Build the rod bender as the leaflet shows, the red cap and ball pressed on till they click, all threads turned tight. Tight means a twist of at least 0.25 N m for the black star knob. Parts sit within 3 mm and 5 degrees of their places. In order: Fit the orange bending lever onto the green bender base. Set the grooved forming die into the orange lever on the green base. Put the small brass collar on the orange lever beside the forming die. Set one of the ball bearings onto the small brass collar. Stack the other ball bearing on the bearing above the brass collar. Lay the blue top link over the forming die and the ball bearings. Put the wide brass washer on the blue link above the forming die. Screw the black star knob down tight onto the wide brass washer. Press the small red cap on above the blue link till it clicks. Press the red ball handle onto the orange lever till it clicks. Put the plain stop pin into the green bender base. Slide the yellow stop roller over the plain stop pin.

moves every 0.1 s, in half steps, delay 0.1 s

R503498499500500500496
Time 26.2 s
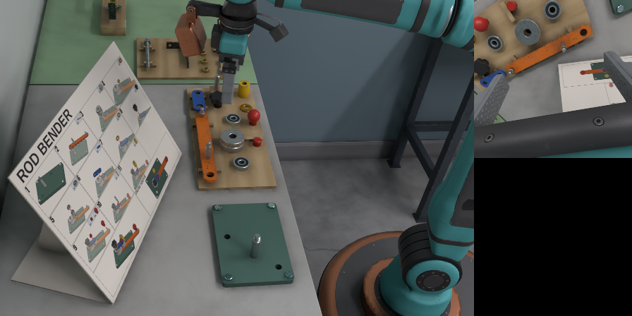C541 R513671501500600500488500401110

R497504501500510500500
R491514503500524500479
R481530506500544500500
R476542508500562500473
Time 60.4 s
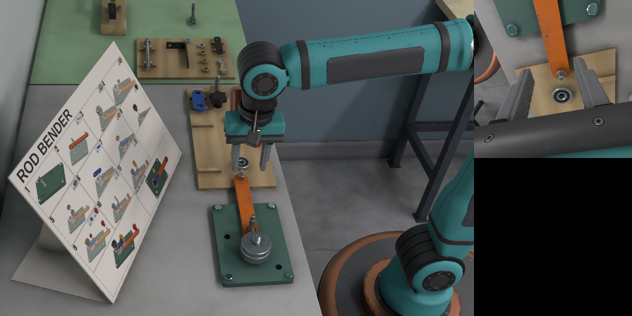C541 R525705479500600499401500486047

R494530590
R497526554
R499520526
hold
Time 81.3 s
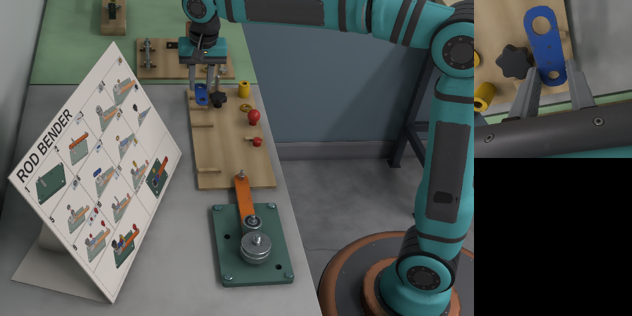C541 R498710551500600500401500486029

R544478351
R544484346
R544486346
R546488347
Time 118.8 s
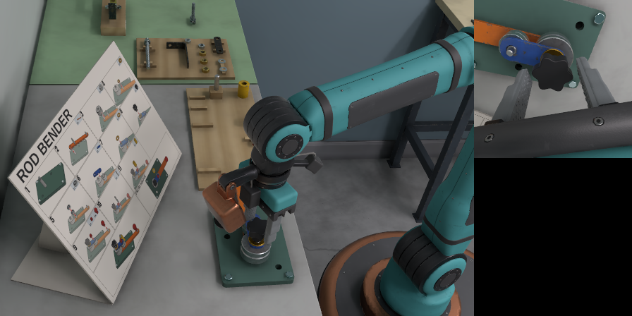C541 R530703433500600500565500424053

R502498501500372500500
R502498501500372500500
R502498501500372500500
R503496502500374500500
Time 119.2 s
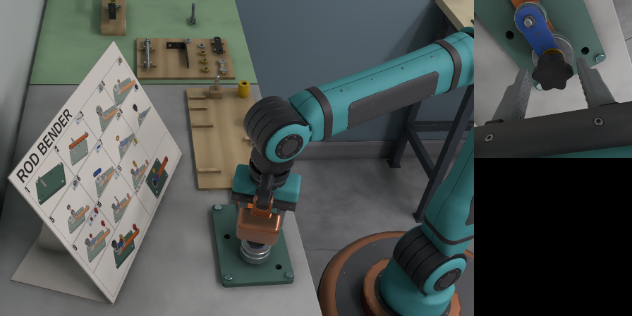C541 R530703433499600500600501494053

R502498501500374500500
R502498501501372498500
R502498501501374498500
R502498501500390500500
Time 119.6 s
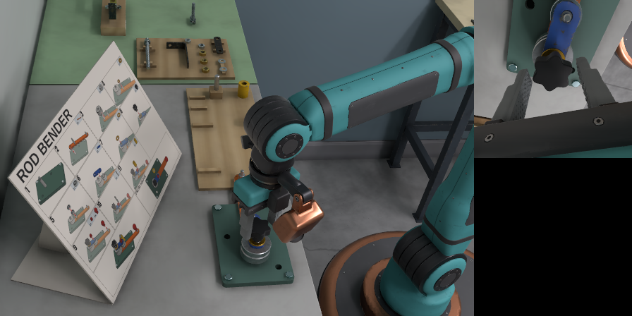C541 R530703433500600500573500568053

R502498501500412500500
R502498501500446500500
hold
hold
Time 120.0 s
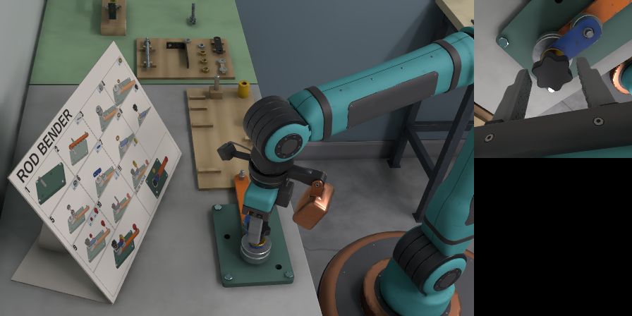C541 R530703433500600500531500595053

hold
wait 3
R503500502
hold
hold
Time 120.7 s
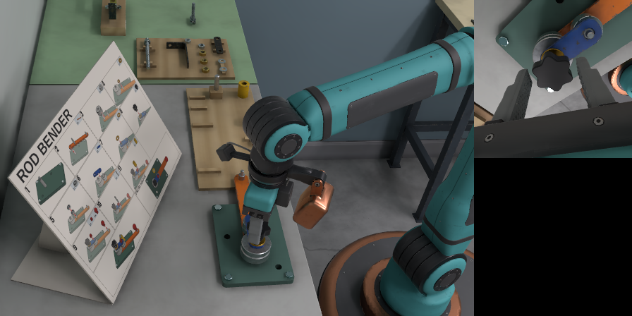C541 R530704433500600500531500595053

hold
R502498501500516500474
R502498501500536500500
R502498501500572500500
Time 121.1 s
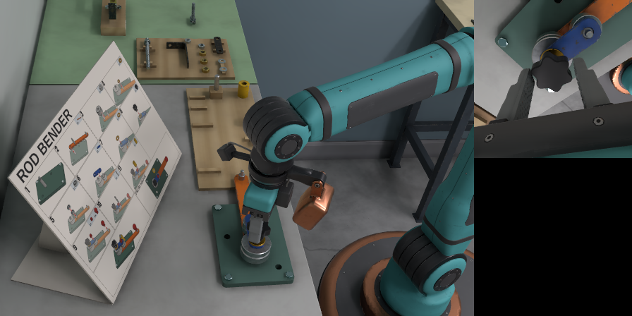C541 R530704433500600500536500593041

R503498502500602500500
R503498502500622500500
R503498502500628500500
R503498502500630500500
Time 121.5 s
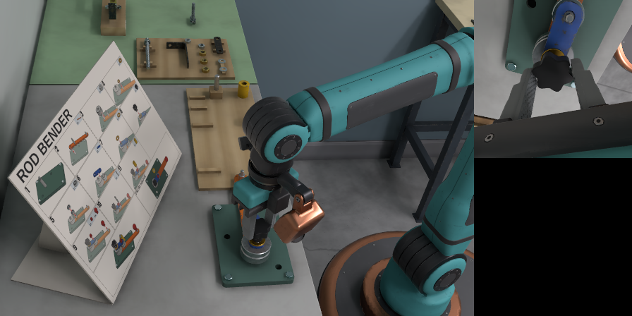C541 R530704433500600500584500555041

R503498502500630500500
R503498502500630500500
R503498502500628500500
R503498502500628500500
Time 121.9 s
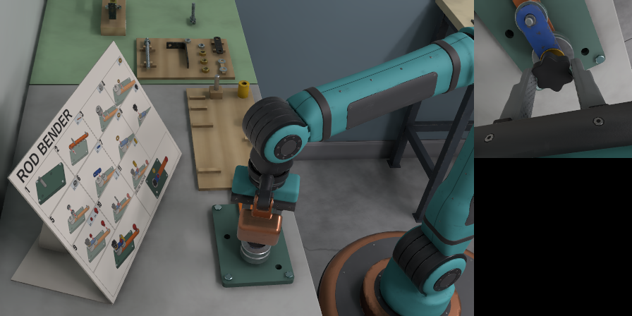C541 R529704433500600500597500477041

R503496502500628500500
R503496502500630500500
R503496502500630500500
R505496503500630500500
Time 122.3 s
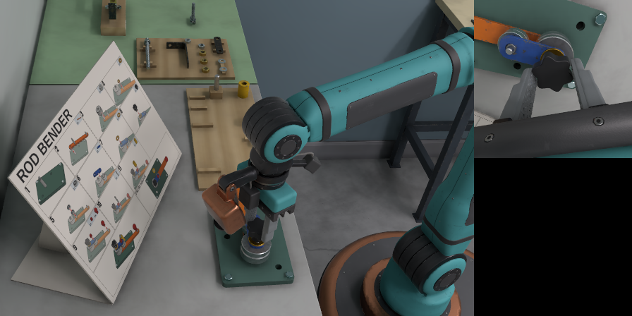C541 R529704433500600500550500414041

R506496502500628500500
R504496501500628500500
R504496501500628500500
R504496501500630500500
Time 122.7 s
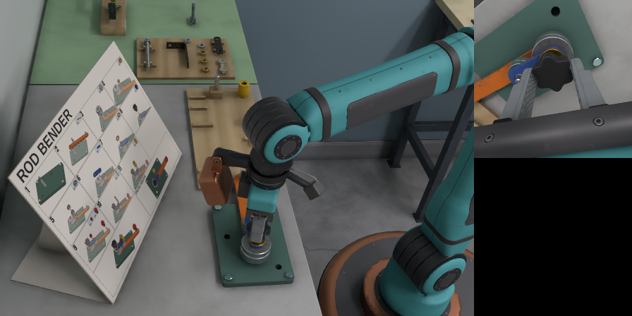C541 R529704433500600500473500404041

R504496501500630500500
R504496501500628500500
R504496501500628500500
R504496501500628500500
